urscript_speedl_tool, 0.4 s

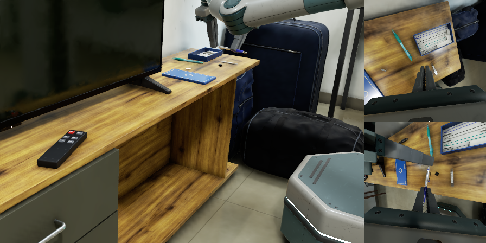R 226 371 1745, -35 84 -42, 53 55 65, 9. L 149 370 1800, 20 96 22, 61 -29 73, 4. Base. Camera 453, 2 37 93, 100 -6 0

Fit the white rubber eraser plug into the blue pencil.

speedl(in_tool([0.000, 0.000, 0.000, 0.00, 0.00, 0.00]), a=5) # right
rq_move(255) # right
speedl(in_tool([-0.008, 0.001, 0.001, 0.00, 0.00, 0.00]), a=5) # left
rq_move(251) # left
set_base([0.000, 0.000, 0.000])
